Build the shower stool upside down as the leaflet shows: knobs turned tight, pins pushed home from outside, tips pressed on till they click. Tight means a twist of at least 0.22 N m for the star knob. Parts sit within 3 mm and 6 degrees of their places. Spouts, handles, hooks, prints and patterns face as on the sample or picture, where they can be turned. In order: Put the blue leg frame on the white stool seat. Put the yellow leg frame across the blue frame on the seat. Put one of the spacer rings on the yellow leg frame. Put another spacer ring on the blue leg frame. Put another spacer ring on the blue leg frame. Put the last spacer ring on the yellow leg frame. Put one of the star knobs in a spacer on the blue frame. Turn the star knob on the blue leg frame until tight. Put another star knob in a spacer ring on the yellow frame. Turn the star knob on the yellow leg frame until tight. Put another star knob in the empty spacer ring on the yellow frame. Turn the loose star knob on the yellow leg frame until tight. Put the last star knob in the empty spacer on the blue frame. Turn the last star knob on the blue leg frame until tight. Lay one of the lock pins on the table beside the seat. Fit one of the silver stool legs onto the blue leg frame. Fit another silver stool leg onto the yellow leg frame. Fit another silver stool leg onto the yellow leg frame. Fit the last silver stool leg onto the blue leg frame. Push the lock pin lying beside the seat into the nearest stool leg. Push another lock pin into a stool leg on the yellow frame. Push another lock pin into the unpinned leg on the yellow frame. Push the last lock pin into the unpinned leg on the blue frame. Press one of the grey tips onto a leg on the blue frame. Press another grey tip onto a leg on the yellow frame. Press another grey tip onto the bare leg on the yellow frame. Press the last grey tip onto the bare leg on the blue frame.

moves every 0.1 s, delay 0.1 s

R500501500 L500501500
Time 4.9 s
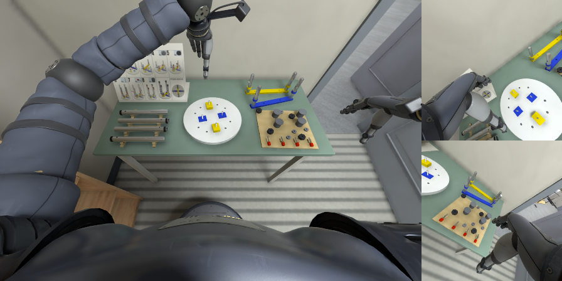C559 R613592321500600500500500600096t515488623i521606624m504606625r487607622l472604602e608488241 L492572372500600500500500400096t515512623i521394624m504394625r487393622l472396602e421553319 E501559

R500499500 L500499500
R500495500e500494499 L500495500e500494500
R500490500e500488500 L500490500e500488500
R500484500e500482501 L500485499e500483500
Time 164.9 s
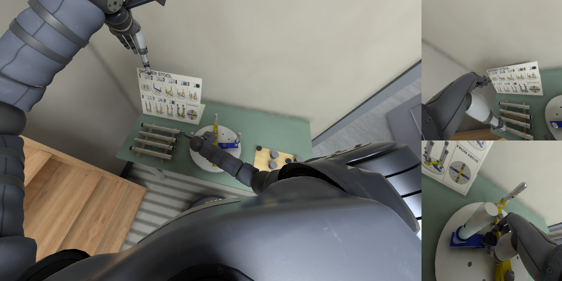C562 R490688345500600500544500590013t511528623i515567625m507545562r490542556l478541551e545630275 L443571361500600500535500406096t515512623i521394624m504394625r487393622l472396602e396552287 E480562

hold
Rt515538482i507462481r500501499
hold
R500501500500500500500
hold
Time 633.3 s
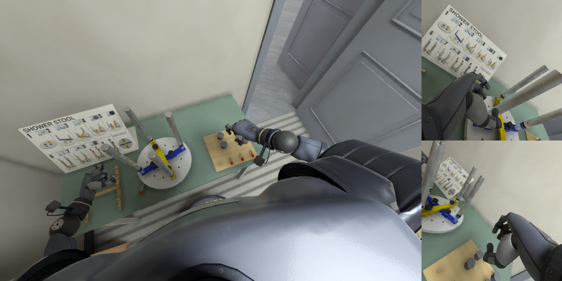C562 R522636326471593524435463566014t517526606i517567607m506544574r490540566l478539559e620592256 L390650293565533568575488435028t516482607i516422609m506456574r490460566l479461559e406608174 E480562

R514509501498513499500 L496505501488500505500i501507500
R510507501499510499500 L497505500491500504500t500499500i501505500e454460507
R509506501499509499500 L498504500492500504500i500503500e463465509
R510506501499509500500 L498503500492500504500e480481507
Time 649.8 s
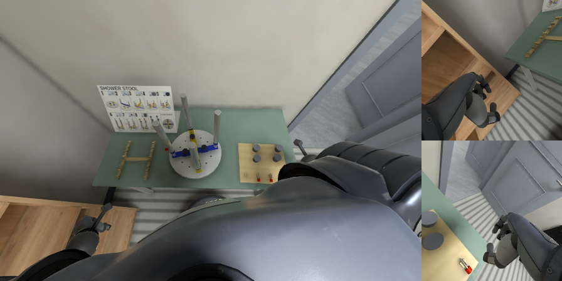C562 R614673303500600500596500527014t517526606i517567607m506544574r490540566l478539559e586610216 L383673242500600500594500467014t517473606i517433608m506456574r490460566l479461560e419599158 E480562

B507501567
B507500560
R500501499 B506500551
R500501499 B505500540
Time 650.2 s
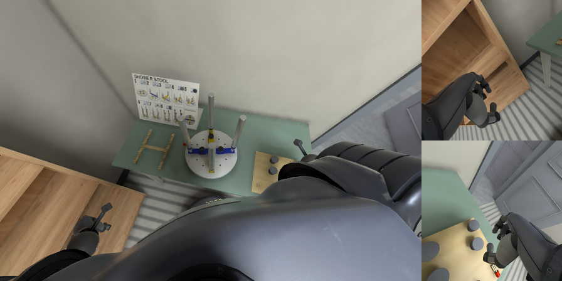C562 R614673303500600500596500527014t517526606i517567607m506544574r490540566l478539559e586610216 L383673242500600500594500467014t517473606i517433608m506456574r490460566l479461560e419599158 E480562

B503500528
R501501499 L501501501 B502500516
R501501498
hold
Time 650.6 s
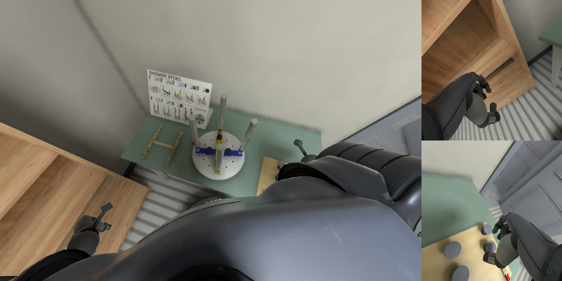C562 R614673303500600500596500527014t517526606i517567607m506544574r490540566l478539559e587610216 L384673242500600500594500467014t517473606i517433608m506456574r490460566l479461560e419599158 E480562

hold
hold
hold
R504513499497501503500
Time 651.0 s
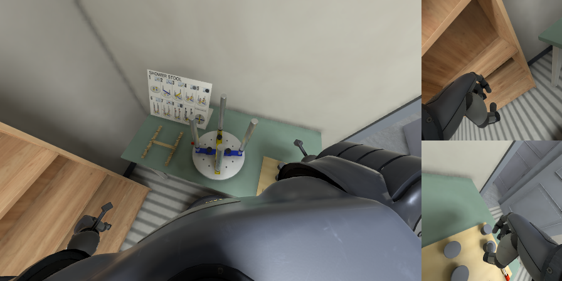C562 R614673303500600500596500527014t517526606i517567607m506544574r490540566l478539559e586609216 L384673242500600500594500467014t517473606i517433608m506456574r490460566l479461560e419599158 E480562

R508525496494503506500
R509532491491505508500
R505532485488508508500
R497522476487510506500e500505508
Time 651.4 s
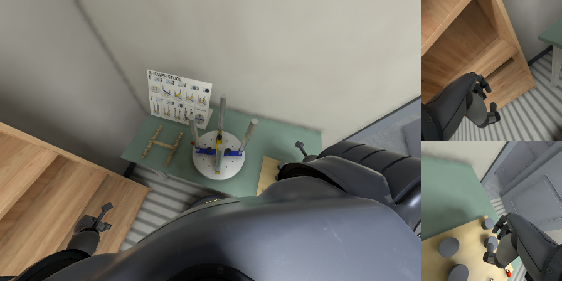C562 R616685298489599488597513519014t517526606i517567607m506544574r490540566l478539559e587612221 L383673242500600500594500467014t517473606i517433608m506456574r490460566l479461560e419599158 E480562

R490510468487512503500e495502499
R488505463488513499500e490502494
R489507462489513496500e495499493
R497515463490511492500e501497495
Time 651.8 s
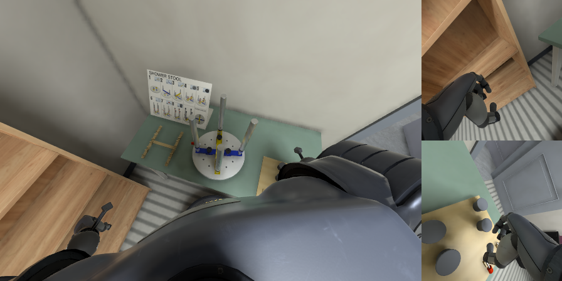C562 R612688283486595473599514498014t517526606i517567607m506544574r490540566l478539559e585613220 L384673242500600500594500467014t517473606i517433608m506456574r490460566l479461560e419599158 E480562

R505522465494510490500e498498495
R508518467501510490500e499491486
R507507468509510491500e504481477
R505498470513510493500e503475471
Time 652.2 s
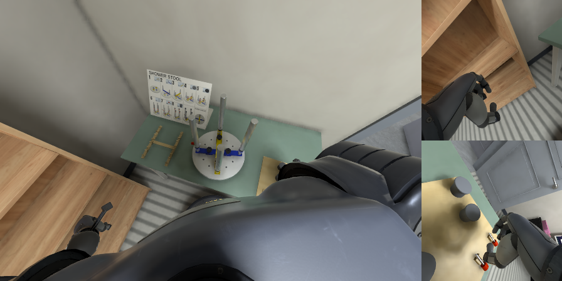C562 R614694270494596473599501484014t517526606i517567607m506544574r490540566l478539559e585611216 L383673242500600500594500467014t517473606i517433608m506456574r490460566l479461560e419599157 E480562

R502494473515509495500e493476468
R502492476515508496500e484479468
R502492478514508496500e481481470
R501493482512506497500
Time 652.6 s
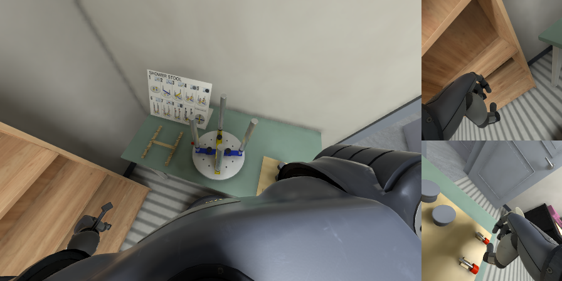C562 R616691259500600497595499470014t517526606i517567607m506544574r490540566l478539559e581599201 L384673242500600500594500467014t517473606i517433608m506456574r490460566l479461560e419599158 E480562

R500495488509504498500
R500498494
R501501498501501500500
hold
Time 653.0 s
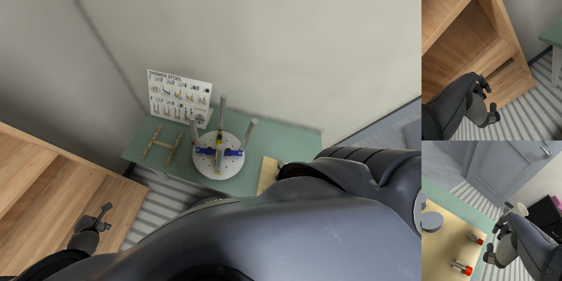C562 R617689256502600505594500466014t517526606i517567607m506544574r490540566l478539559e577596197 L384673242500600500594500467014t517473606i517433608m506456574r490460566l479461560e419599158 E480562

hold
hold
hold
hold
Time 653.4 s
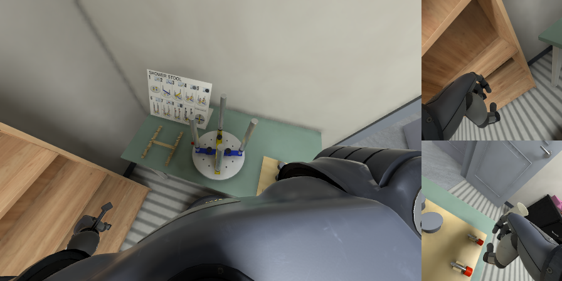C562 R617689256502600505594500466014t517526606i517567607m506544574r490540566l478539559e577596197 L384673242500600500594500467014t517473606i517433608m506456574r490460566l479461560e419599158 E480562

R500512502500501500500
R500523504500503500500
R500529504
R500529502e498515514
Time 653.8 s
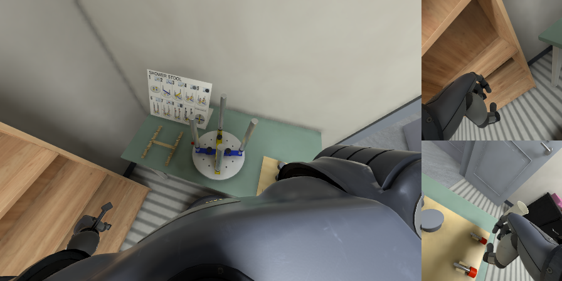C562 R617697257502600505593500464014t517526606i517567607m506544574r490540566l478539559e576602200 L384673242500600500594500467014t517473606i517433608m506456574r490460566l479461560e419599158 E480562

R500525501500501500500e500512512
R500519500e500509509
R500511500
hold
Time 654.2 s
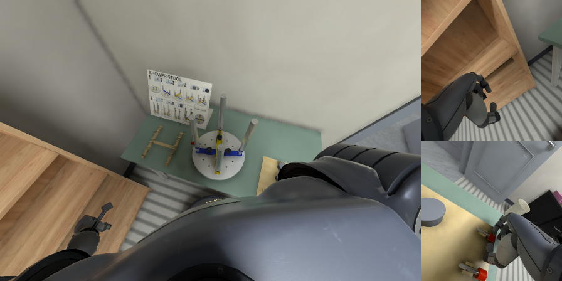C562 R617705257502600505593500463014t517526606i517567607m506544574r490540566l478539559e575605204 L384673242500600500594500467014t517473606i517433608m506456574r490460566l479461560e419599158 E480562

hold
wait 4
Rt500505500i500496500
hold
Ri500495500
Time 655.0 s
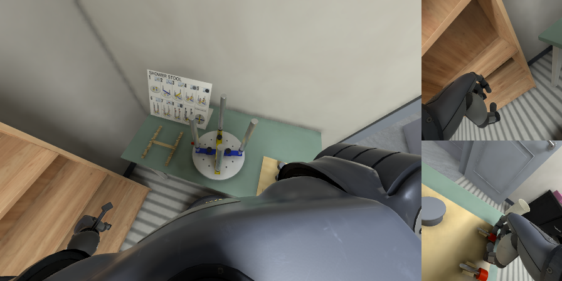C562 R617705257502600505593500463010t517530606i518565607m506544574r490540566l478539559e575606204 L384673242500600500594500467014t517473606i517433608m506456574r490460566l479461560e419599158 E480562

Rt500502500i500495500
hold
Rt500502500i500495500
Rt500502500i500501500
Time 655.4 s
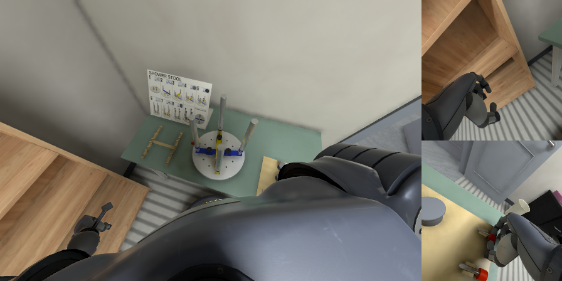C562 R617705257502600505593500463005t517532606i518561608m506544574r490540566l478539559e575606204 L384673242500600500594500467014t517473606i517433608m506456574r490460566l479461560e419599158 E480562

Rt500503500i500501500
R499502500t501502498i501495497
Rt502511493i503485492m500500497r500501498l500501498
R500502500t503519488i505478486r500500497l501500497
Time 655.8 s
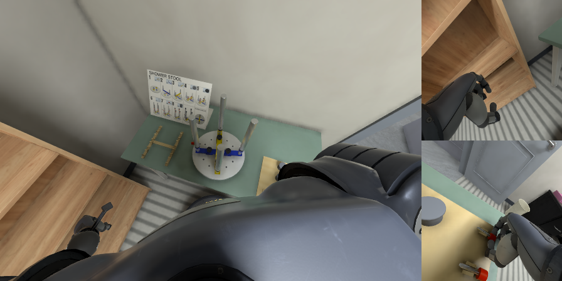C562 R617705257502600505593500463003t518534606i518560607m506544574r490540566l478539559e575606204 L384673242500600500594500467014t517473606i517433608m506456574r490460566l479461560e419599158 E480562

Rt502521487i504479486m500500497l501501497
Rt502521488i504479487m500500497r500500497l501501498
R500502500m500500497r500500497l501501498
Rm500500497l500500498
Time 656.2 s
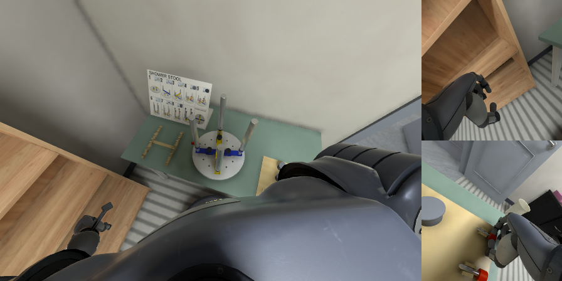C562 R617705257502600505593500463001t518535605i519559607m506544570r490540562l479540556e575606204 L384673242500600500594500467014t517473606i517433608m506456574r490460566l479461560e419599158 E480562

R500502500i505478485m500500497r500500497l500500498
R500503500
Rm500500497r500501497l500501498
R500502500
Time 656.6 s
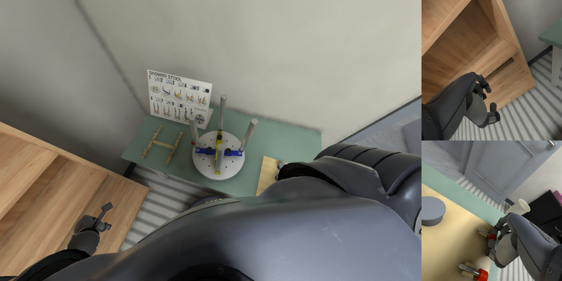C562 R617705257502600505593500463001t517535605i518559607m506544566r490540558l479541553e575606205 L384673242500600500594500467014t517473606i517433608m506456574r490460566l479461560e419599158 E480562

Rm500500497l500501498
Rt503520488m500501498r499501499
hold
hold
R500488501r500501499
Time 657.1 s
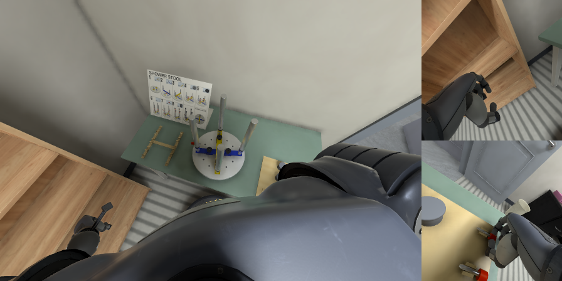C562 R617705257502600505593500463001t517535605i518559607m506545563r490542557l478542551e575606204 L384673242500600500594500467014t517473606i517433608m506456574r490460566l479461560e419599158 E480562

R501475504499498499500
R504470514498494496500
R507472526497490493500e513497503
R510478537496487491500e521502513
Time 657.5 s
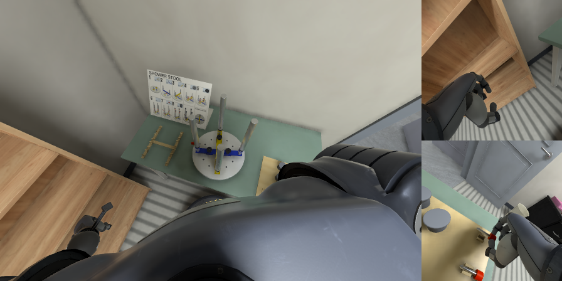C562 R618693263507600503595494471001t518535605i518559607m506545563r490542556l478542551e578603203 L384673242500600500594500467014t517473606i517433608m506456574r490460566l479461560e419599158 E480562

R512485542496486490500e532502522
R512489543495485490500e529505526
R512490542495485490500e518509524
R511489542496485490500
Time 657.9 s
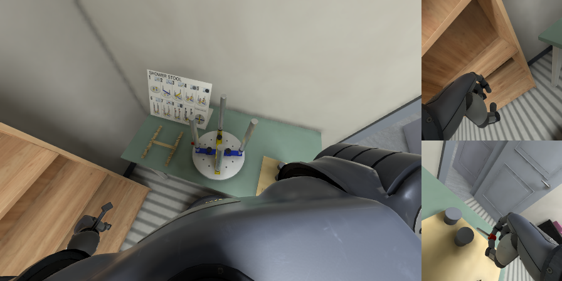C562 R623688280521598499597479493001t518535605i518559607m506545563r490542556l478542551e588606213 L383673242500600500594500467014t517473606i517433608m506456574r490460566l479461560e419599158 E480562

R511488541496485489500
R511489541495484489500
R511490541495484490500
R509490540496484491500e519500524
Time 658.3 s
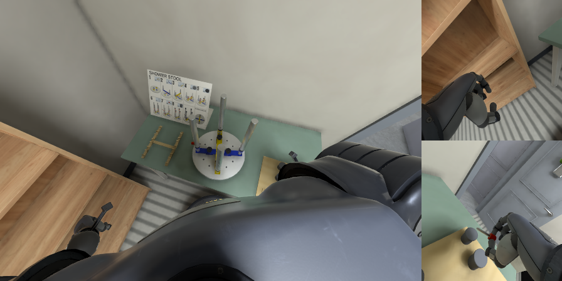C562 R629682298537593499592464517001t518535605i518559607m506545563r490542556l478542551e595608223 L384673242500600500594500467014t517473606i517433608m506456574r490460566l479461560e419599158 E480562

R507490537497484491500e519497522
R503491533497483492500
R499493529497482494500
R495495526498482496500
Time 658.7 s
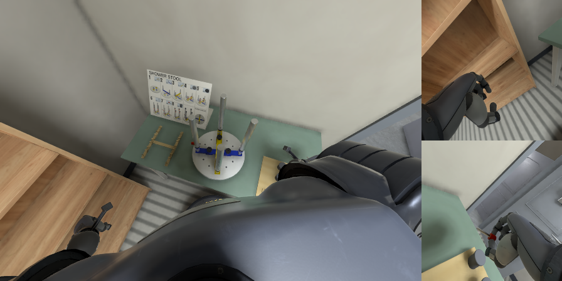C562 R631678311546589504582456537001t518535605i518559607m506545563r490542556l478542551e600607230 L384673242500600500594500467014t517473606i517433608m506456574r490460566l479461560e419599158 E480562

R492496522498482496500
R489497518498481497500e515487505
R487498515498481499500e516484504
R485499512499481500500e515484502
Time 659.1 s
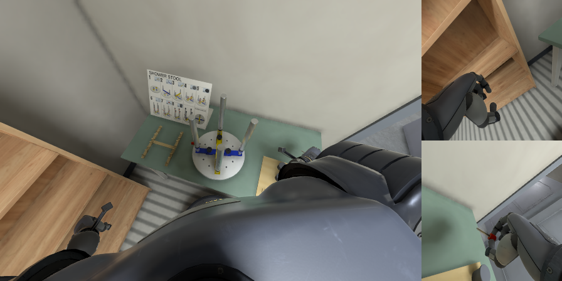C562 R626676322548587516564454562001t518535605i518559607m506545563r490542556l478542551e607602234 L383673242500600500594500467014t517473606i517433608m506456574r490460566l479461560e419599158 E480562

R483500510499481501500
R480500507499481502500
R478501506498481502500
R478502505498481503500
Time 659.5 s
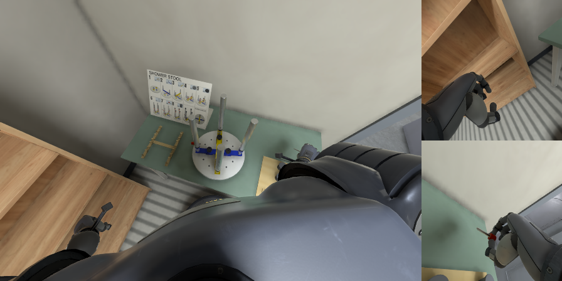C562 R618675326540588526545456578001t518535605i518559607m506545563r490542556l478542551e613596234 L384673242500600500594500467014t517473606i517433608m506456574r490460566l479461560e419599158 E480562

R478502504498481503500
R477503505498481503500e512485507
R477504507498481502500e512487512
R478504510497481502500
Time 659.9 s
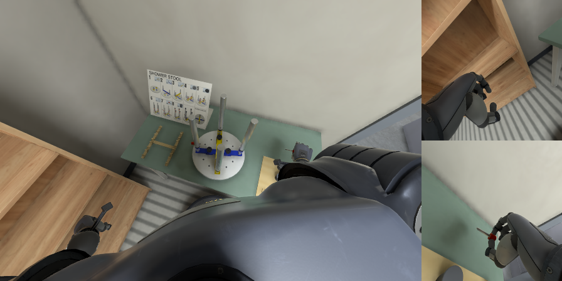C562 R607676328529590533522460589001t518535605i518558607m506545563r490542556l478542551e617590237 L384673242500600500594500467014t517473606i517433608m506456574r490460566l479461560e419599158 E480562

R479504512496482501500
R479504516496482500500
R481504517496483500500
R488503511497489500500
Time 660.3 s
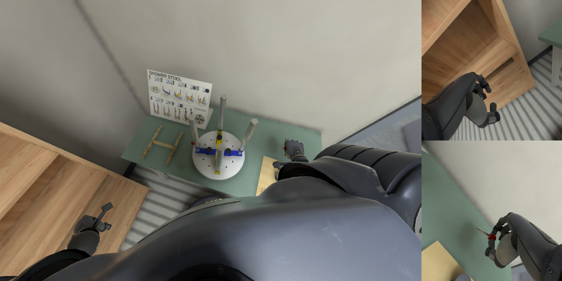C562 R598678334519592534498466594001t518535605i518558607m506545563r490542556l478542551e621588245 L384673242500600500594500467014t517473606i517433608m506456574r490460566l479461560e419599158 E480562

hold
hold
hold
R492502510497493499500
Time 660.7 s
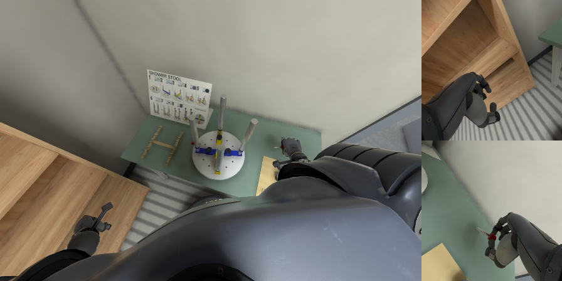C562 R597678335518592534495467594001t518535605i518558607m506545563r490542556l478542551e621587247 L384673242500600500594500467014t517473606i517433608m506456574r490460566l479461560e419599158 E480562

R484505522494485498500
R481506530493482496500e507492546
R482507531493483495500e505490549
R484506533493484494500
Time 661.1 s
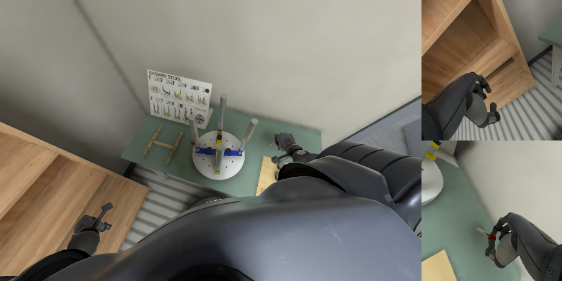C562 R590680344516594529474475593001t518535605i518558607m506545563r490542556l478542551e623585258 L383673242500600500594500467014t517473606i517433608m506456574r490460566l479461560e419599158 E480562

R484506534492484494500
R483506535492484494500
R483505535492484494500
R481503532493485495500e488496540
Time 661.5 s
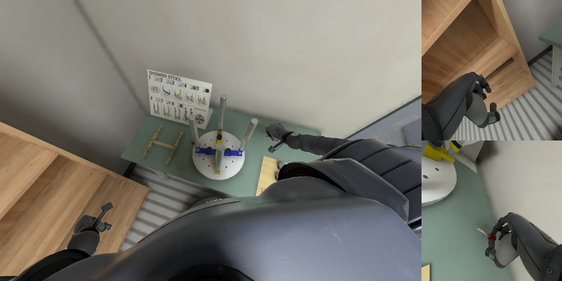C562 R582683360519596522448491585001t518535605i518558607m506545563r490542556l478542551e620583284 L384673242500600500594500467014t517473606i517433608m506456574r490460566l479461560e419599158 E480562

R480501528494487496500e487497535
R477501524494487497500e485497535
R476500523495487498500e484492536
R475499521495487499500e482490537
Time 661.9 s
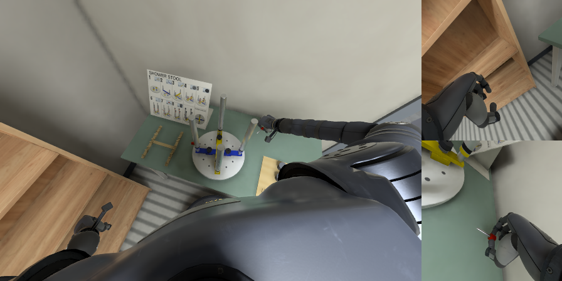C562 R573683371520596518433500574001t518535605i518558607m506545563r490542556l478542551e613581299 L383673242500600500594500467014t517473606i517433608m506456574r490460566l479461560e419599158 E480562

R478499518495489499500e483489532
R484499512497492500500
R488499506498495501500
R490499504498496501500
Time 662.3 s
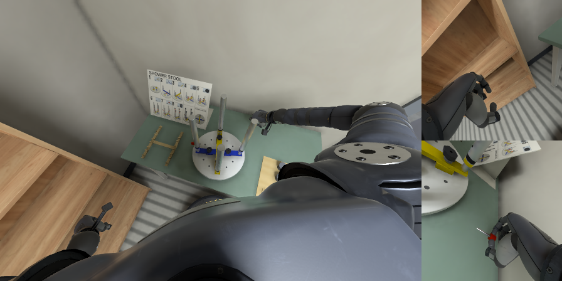C562 R566683376518597515424504565001t518535605i518558607m506545563r490542556l478542551e608577309 L384673242500600500594500467014t517473606i517433608m506456574r490460566l479461560e419599158 E480562

R489500504498496500500e491491514
R489500505498495500500e489492516
R489500505498495500500e489491515
R490499507498496500500t503520489i505478484r500501500
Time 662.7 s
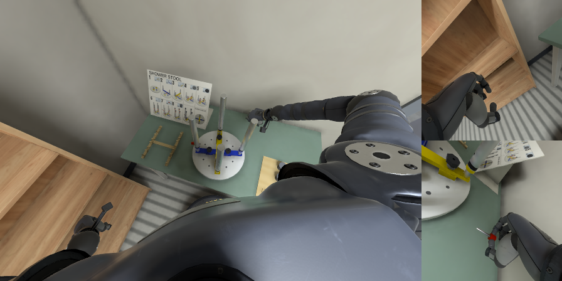C562 R562682378517597514420506560001t518535605i518558607m506545563r490542556l478542551e604575314 L384673242500600500594500467014t517473606i517433608m506456574r490460566l479461560e419599158 E480562

R487499507498495501500
R479497509497492502500e493510502
R472496509496490502500e491515501
R467494512496488503500e486516504
